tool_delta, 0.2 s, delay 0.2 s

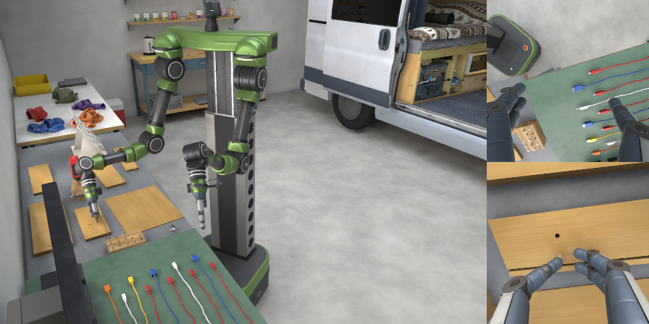R -695 997 1527, 0 100 -1, -49 1 87, 16, tips 0 -16 144, 12 17 147, -12 17 146. L -162 807 1236, 4 100 1, 12 1 -99, 125, tips 0 72 145, 12 -70 147, -12 -71 146. Base. Camera 1045, 0 43 90, 100 1 0

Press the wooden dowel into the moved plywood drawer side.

R500503513499499501505t500495504i500501500m500500500 L498501500500500500501t500500500i500500500m500500500 B500500500
